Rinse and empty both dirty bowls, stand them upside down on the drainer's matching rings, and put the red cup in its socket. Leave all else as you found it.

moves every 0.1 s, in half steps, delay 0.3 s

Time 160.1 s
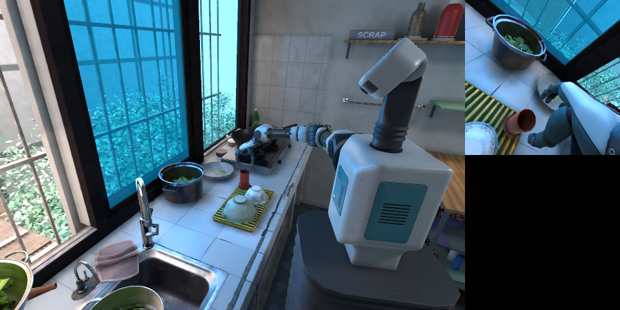C524 R521654576500600500408500540072t515503624i524590625m506591625r490540566l479539559e598588510

hold
hold
hold
hold
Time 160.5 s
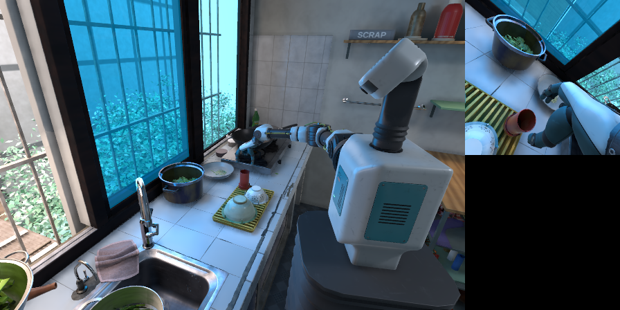C524 R521654576500600500408500540072t515503624i524590625m506591625r490540566l479539559e598588510

hold
hold
hold
hold
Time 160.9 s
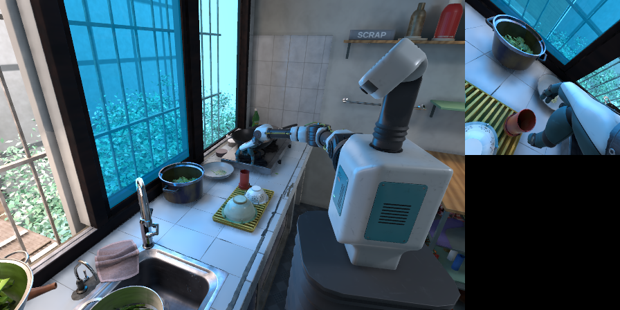C524 R521654576500600500408500540072t515503624i524590625m506591625r490540566l479539559e598588510

done
